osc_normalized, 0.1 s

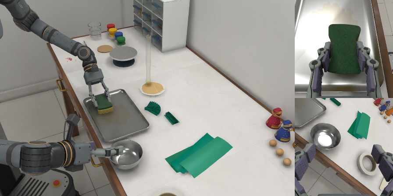R 622 -128 187, 38 77 -51, 91 -21 36, 106. L 413 241 29, 54 -55 -64, -71 -71 0, 47. Camera 919 -650 825, -25 75 -61, 95 32 0

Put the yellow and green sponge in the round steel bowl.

[-0.001, 0.003, 0.001, 0.000, 0.000, 0.000, -1.00, 0.118, -0.083, 0.000, 0.000, 0.000, 0.000, 0.15]
